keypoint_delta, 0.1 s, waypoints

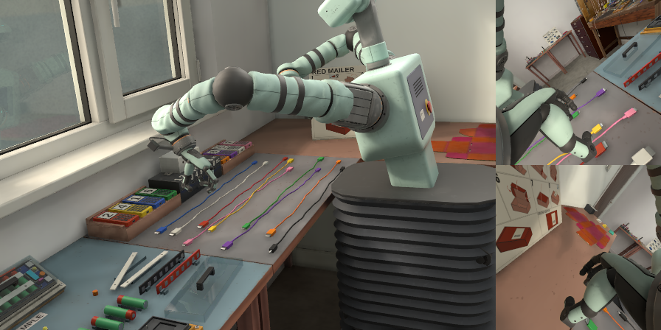R 226 455 1935, 5 98 17, 97 0 -26, 29, tips 13 10 92, 13 66 92, 5 37 63. L -161 470 1286, -8 99 -15, -90 -1 43, 29, tips 13 -10 92, 13 -66 92, 5 -37 62. Base. Camera 573, -2 30 95, 100 8 0

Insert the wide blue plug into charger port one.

R500505501516499494483499503t501514499i501491500m500500500 L477514505516500494485500509t501486499i501508500m500500500 B500500500
